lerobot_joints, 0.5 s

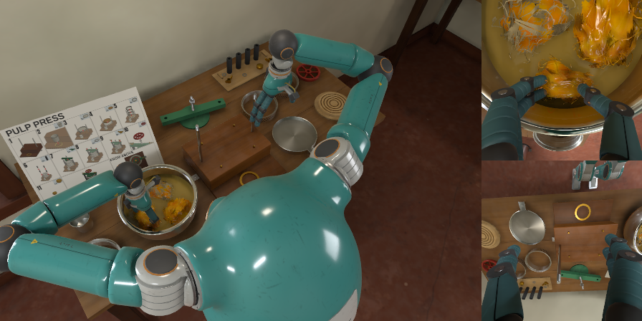R joints 70 86 -20 129 112 -111 -24, 333 -286 303, 0 0 -100, 0 100 0, 126, tips 0 -75 146, 12 74 147, -12 74 147. L joints 89 67 -83 128 -101 76 -87, 372 176 85, 3 0 -100, -98 -19 -3, 47, tips 0 33 145, 12 -30 146, -12 -31 146. Torso joints 449. Base. Camera -184 240 1104, 44 -35 -83, -59 -80 2
{"right_j1.pos": 70.1, "right_j2.pos": 85.6, "right_j3.pos": -20.3, "right_j4.pos": 129.3, "right_j5.pos": 112.4, "right_j6.pos": -110.7, "right_j7.pos": -23.7, "right_grip.pos": 100, "right_thumb_x.pos": 0.0, "right_thumb_y.pos": -74.9, "right_thumb_z.pos": 145.6, "right_index_x.pos": 11.5, "right_index_y.pos": 73.6, "right_index_z.pos": 146.7, "right_middle_x.pos": -11.5, "right_middle_y.pos": 73.6, "right_middle_z.pos": 146.7, "left_j1.pos": 89.2, "left_j2.pos": 67.4, "left_j3.pos": -83.0, "left_j4.pos": 128.3, "left_j5.pos": -101.1, "left_j6.pos": 75.6, "left_j7.pos": -87.0, "left_grip.pos": 37, "left_thumb_x.pos": 0.0, "left_thumb_y.pos": 32.9, "left_thumb_z.pos": 144.7, "left_index_x.pos": 11.5, "left_index_y.pos": -30.5, "left_index_z.pos": 146.1, "left_middle_x.pos": -11.5, "left_middle_y.pos": -31.4, "left_middle_z.pos": 145.8, "t1.pos": 449.4, "forward.pos": 0.0, "left.pos": 0.0, "turn_left.pos": 0.0}

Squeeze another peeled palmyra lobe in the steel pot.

{"right_j1.pos": 70.3, "right_j2.pos": 85.3, "right_j3.pos": -20.5, "right_j4.pos": 129.2, "right_j5.pos": 112.3, "right_j6.pos": -110.8, "right_j7.pos": -23.6, "right_grip.pos": 100, "right_thumb_x.pos": 0.0, "right_thumb_y.pos": -74.9, "right_thumb_z.pos": 145.6, "right_index_x.pos": 11.5, "right_index_y.pos": 73.6, "right_index_z.pos": 146.8, "right_middle_x.pos": -11.5, "right_middle_y.pos": 73.6, "right_middle_z.pos": 146.8, "left_j1.pos": 87.1, "left_j2.pos": 66.5, "left_j3.pos": -83.5, "left_j4.pos": 127.2, "left_j5.pos": -103.5, "left_j6.pos": 74.8, "left_j7.pos": -87.1, "left_grip.pos": 49, "left_thumb_x.pos": 0.0, "left_thumb_y.pos": 39.9, "left_thumb_z.pos": 145.6, "left_index_x.pos": 11.5, "left_index_y.pos": -38.9, "left_index_z.pos": 147.0, "left_middle_x.pos": -11.5, "left_middle_y.pos": -38.7, "left_middle_z.pos": 146.6, "t1.pos": 449.6, "forward.pos": 0.1, "left.pos": -0.1, "turn_left.pos": 0.0}
